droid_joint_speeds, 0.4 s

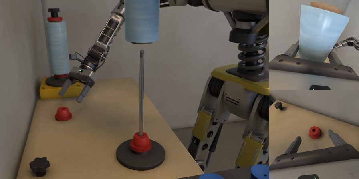R joints 80 59 -127 80 -124 -4 -145, 548 -355 77, 68 30 -67, 41 -91 0, 94. L joints 81 52 -68 124 -104 25 -162, 445 4 492, 44 -89 -14, -90 -44 0, 87. Torso joints 449. Base. Camera 787 581 470, -46 -81 -36, -87 49 0

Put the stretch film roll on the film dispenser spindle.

[-0.01, 0.00, 0.01, -0.01, 0.00, 0.00, 0.00, 0.15, -0.40, 0.11, -0.23, 0.01, -0.30, -0.39, -0.18, 0.34, 0.003, 0.000, 0.000, 0.000]
